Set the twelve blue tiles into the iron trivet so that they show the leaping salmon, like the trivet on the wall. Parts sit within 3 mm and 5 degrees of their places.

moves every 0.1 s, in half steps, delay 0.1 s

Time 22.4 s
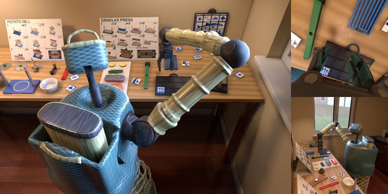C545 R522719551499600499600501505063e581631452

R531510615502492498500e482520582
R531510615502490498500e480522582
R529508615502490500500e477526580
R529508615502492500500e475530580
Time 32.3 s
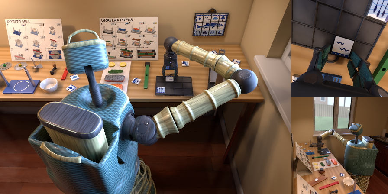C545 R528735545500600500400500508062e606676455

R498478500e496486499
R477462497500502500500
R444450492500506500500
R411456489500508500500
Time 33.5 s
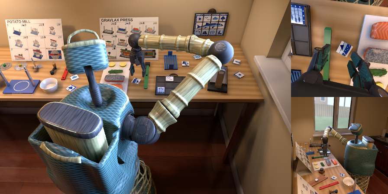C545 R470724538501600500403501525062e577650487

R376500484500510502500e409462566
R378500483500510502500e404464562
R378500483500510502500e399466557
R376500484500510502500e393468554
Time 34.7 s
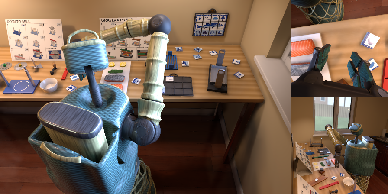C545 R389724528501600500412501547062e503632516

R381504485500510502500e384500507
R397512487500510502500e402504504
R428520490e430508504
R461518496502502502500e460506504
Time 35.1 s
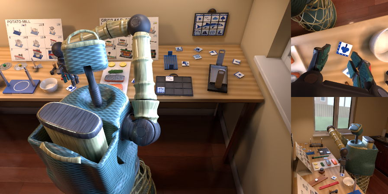C545 R367727525501600499415501553062e481633518

R486514500502502502500
R498510502
hold
hold
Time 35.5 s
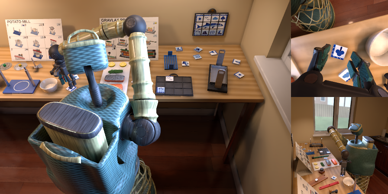C545 R366729525500600500415500553062e479633518

hold
R502516502
R503530504
R503536504e503528522
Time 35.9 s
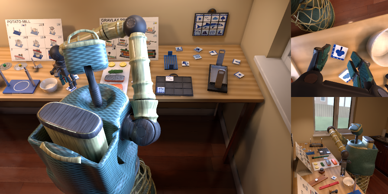C545 R366732526500600500415500553062e478634519

R502532502e503532524
R502524500
R500512498
R498506498
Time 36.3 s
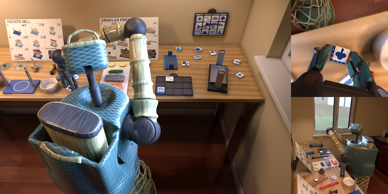C545 R366738526500600500415500553062e478638522

hold
hold
hold
R500498500500500500478
hold
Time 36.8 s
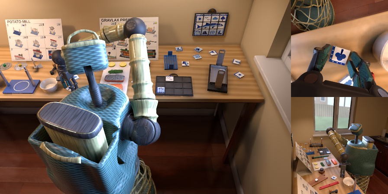C545 R366738526500600500415500553062e478638522

hold
hold
hold
hold
R502484500
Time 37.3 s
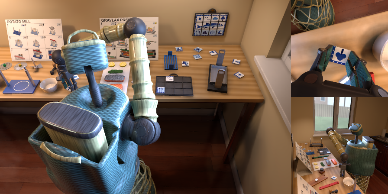C545 R366738526500600500415500553049e478638522

R506466501
R527442502500498500500
R555428502498494500500e571480488
R588442505498492500500e600488492
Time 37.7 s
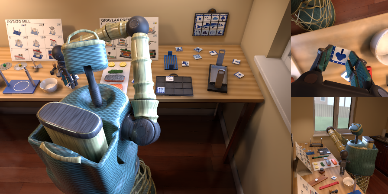C545 R372726526500600500414500552049e487634519

R612468508500490500500e616494489
R622486508500490498500e623500486
R626496508500492498500e623508484
R627500510498492498500e622512480
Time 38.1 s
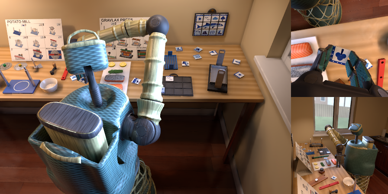C545 R398722528499600501411499546049e514634516

R625500510498490498500e621516472
R624502508500490498500e620522466
R624502508500492498500e620524460
R624500508500492498500e617526455
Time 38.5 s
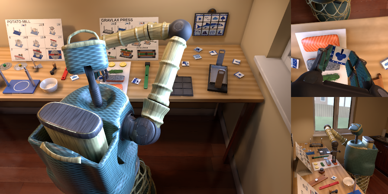C545 R426722529499600500408499539049e541639508

R626500508500490498500e616532449
R626502508500490498500e613534443
R625500510500492498500e608536438
R625500510500492498500e603540432
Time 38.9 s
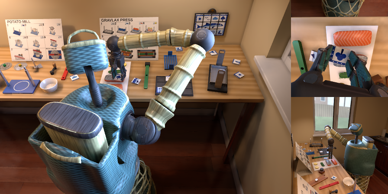C545 R453722531499600500406499533049e567647495

R626502508500492498500e598542425
R626502508500490498500e592544422
R625500510500490498500e583544419
R625500510500492498500e577546418
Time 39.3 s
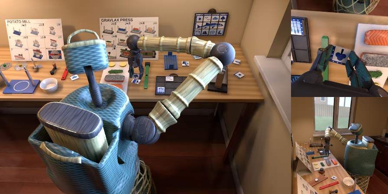C545 R481722532499600500403499526049e588657477

R626500508500492498500e570546415
R626500508500490498500e563546416
R624500508500490498500e555546419
R625500510500492498500e547544422
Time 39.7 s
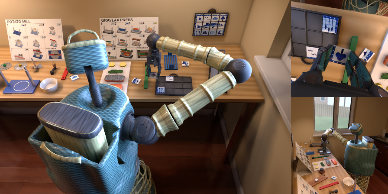C545 R509722534499600500402499519049e602668458

R625502510500492498500e540542426
R627502510500492498500e534540428
R624502508500490498500e529538433
R622508508500490498500e525538438
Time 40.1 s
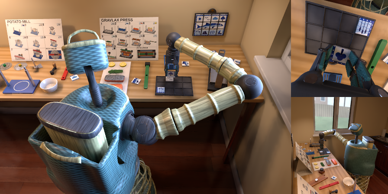C545 R536722535499600500401499513049e610677441

R612518508500492498500e520536446
R580528507500494498500e513530466
R545532504
R519524503
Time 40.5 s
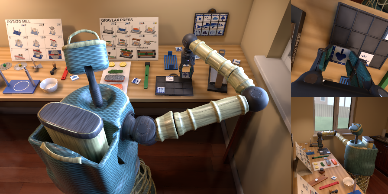C545 R554728536499600500400499508049e613684433

R504514501
hold
hold
hold
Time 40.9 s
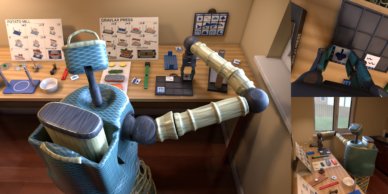C545 R555730536500600500400500508049e613685432

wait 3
R498498500
hold
hold
R498500500
R498502500
R498510500
R500518500
R500522500
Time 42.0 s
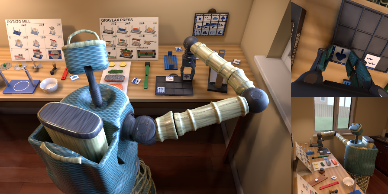C545 R555731536500600500400500508049e614685433

R500520500
R498512500
R498506500
hold
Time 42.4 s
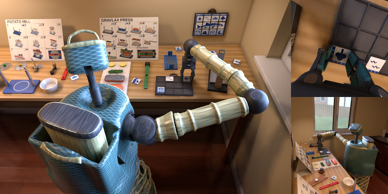C545 R555735537500600500400500508049e614686433

hold
R500502500500500500513
hold
hold
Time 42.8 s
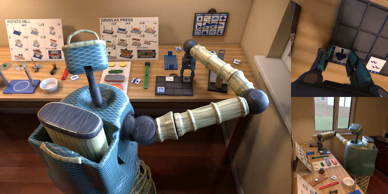C545 R555735536500600500400500508059e614686432

hold
hold
hold
R498484500
R492466501500502500500
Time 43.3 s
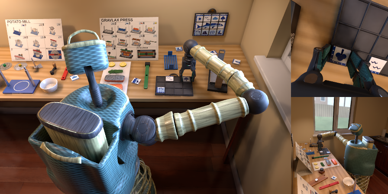C545 R555734537500600500400500508063e614686432

R462452503500508500500e491478524
R426448507500512500500e484466545
R398462509500514500500e475456562
R382482509500516500500e470458573
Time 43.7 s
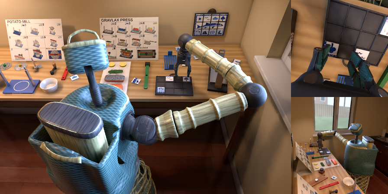C545 R541724538500600500401500516063e610678441

R378494510500518500500e467460578
R378500510500518500500e461460582
R374500510500516502500e454458586
R374500510500516502500e448458586
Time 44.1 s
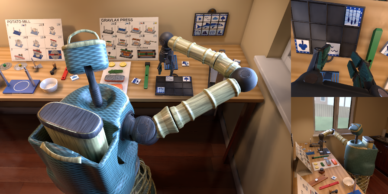C545 R514724540501600500404501529063e602669459

R376500510500518502500e442458587
R376500510500518502500e434458588
R376500510500516502500e430460585
R376500510500516502500e423462584
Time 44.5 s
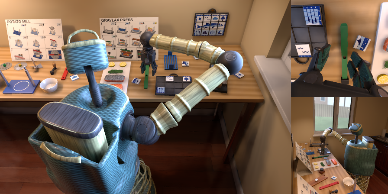C545 R487724543501600500409501542063e588659479

R378500512500518502500e417462581
R376500510500518502500e410464578
R374500510500516502500e406466574
R376500510500516502500e401466569
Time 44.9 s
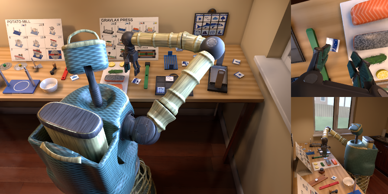C545 R460724545501600500415501553063e568650497

R376500510500518502500e398470563
R376500510500518502500e394474560
R376500512502516502500e391476554
R376500512502516502500e388478549
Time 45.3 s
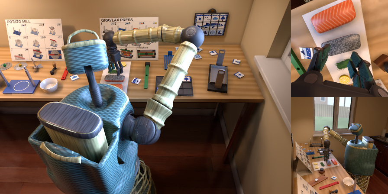C545 R433724547501600500423501564063e544644510

R376500510500518502500e387482543
R376500510500518502500e384486537
R376500510500516502500e383490531
R376498510502516502500e382492525
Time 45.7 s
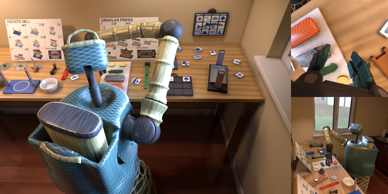C545 R406724550501600499432501573063e518640519

R376498512502518502500e382494521
R376500512500518502500e381500517
R380506511500516502500e385506513
R388510510502514502500e392510510
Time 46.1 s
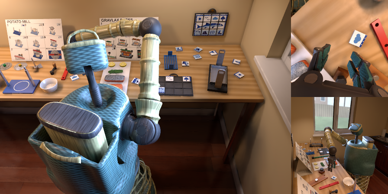C545 R379724552501600499442501582063e491640523

R416514508502512502500e418512506
R448520506502508502500e450512505
R476518503e479518511
R494512503e500520514
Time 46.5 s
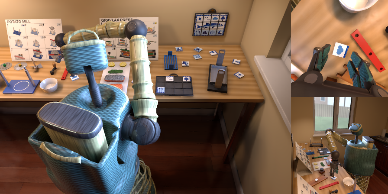C545 R366728553500600500448500585063e479643525

R500506502e505514509
hold
hold
R498516500
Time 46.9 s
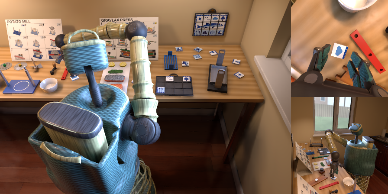C545 R365729554500600500447500585063e479645527

R498534500
R498540498e501534520
R498534498e508550529
R500524502e505536521
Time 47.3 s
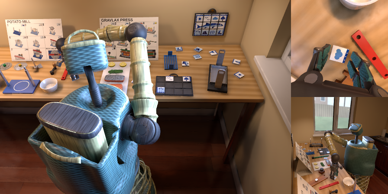C545 R365736553500600500447500585063e479652530

R500514500
R500506498
hold
hold
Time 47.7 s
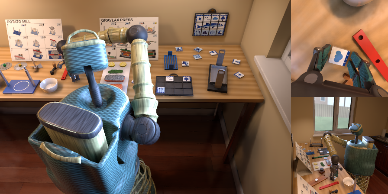C545 R365739554500600500447500585063e480653531

hold
R500498500500500500477
R500500500
hold
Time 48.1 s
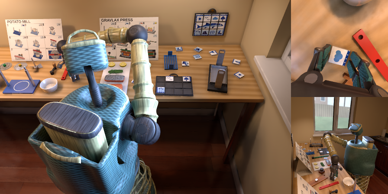C545 R365738554500600500447500585049e480653531

hold
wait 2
R500488500
R502472500
R516446498e521480491
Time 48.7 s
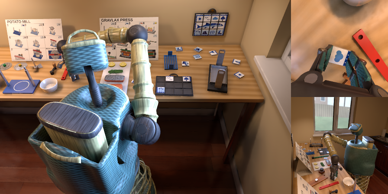C545 R365737554500600500447500585049e480652531

R538430497e542472486
R570438496e572470483
R598458492e597476484
R612476492e609484482
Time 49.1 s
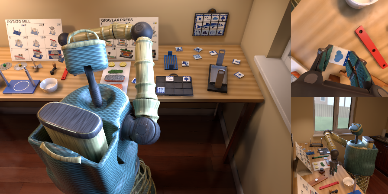C545 R376724553500600501447499585049e496646527

R618492491498500498500e611492482
R618500491e610496478
R618500491e609498472
R618500491500508498500e608498466
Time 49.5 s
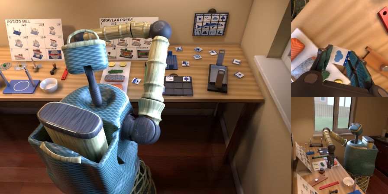C545 R402722550500600500447499585049e520645521

R618500491500518498500e605496458
R618500491498524498500e602494451
R618500491498526498500e601496445
R618500491500528500500e599498441
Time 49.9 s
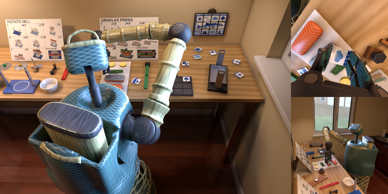C545 R428722548500600500460500592049e544644510

R616500491500528500500e594500436
R618500491498528498500e591502432
R618502491498528498500e587506431
R618500491500528498500e584508425
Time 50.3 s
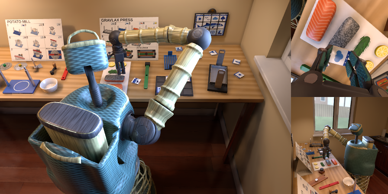C545 R454722545499600500480500598049e565645495

R616500491500528498500e580512424
R618500491500530498500e577516420
R618500491500528498500e575520418
R618500491500518498500e571526419
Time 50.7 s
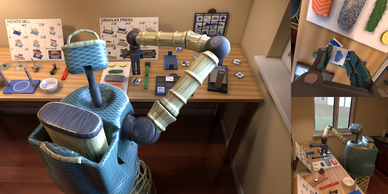C545 R480722543499600500502500600049e583649477

R618500491498508498500e567532419
R618500491e563536420
R618500491e557538421
R618500491e553540420
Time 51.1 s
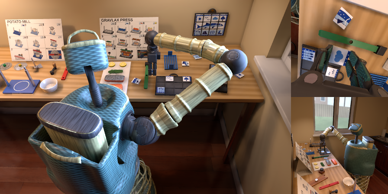C545 R506722540499600500508500600049e597657458

R620502491e547542422
R618510491e542544427
R608516492e535542436
R578526495
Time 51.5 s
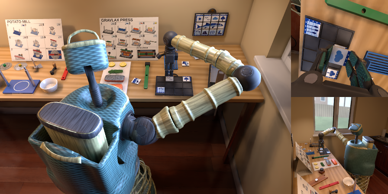C545 R532723538499600500508500600049e606667442

R544530498
R518524501
R504514501
R500508500
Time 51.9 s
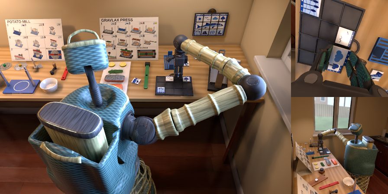C545 R541729537500600500508500600049e608670439

hold
hold
hold
R500510500
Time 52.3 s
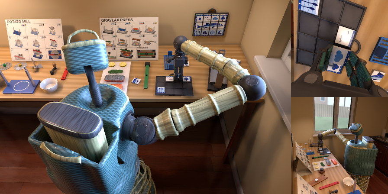C545 R541729537500600500508500600049e608670439

R502520500
R502522500
R500518500
R498514500
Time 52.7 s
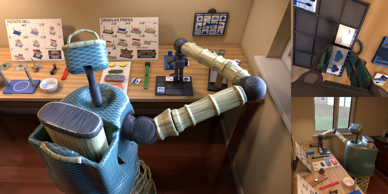C545 R541734537500600500507500600049e609672439

R498508500
hold
hold
R500500500500498500513
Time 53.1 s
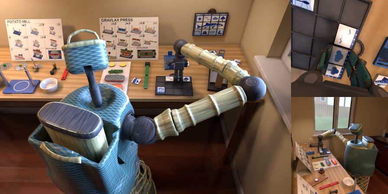C545 R541735537500600500507500600049e609672439

hold
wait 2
R498498500
hold
hold
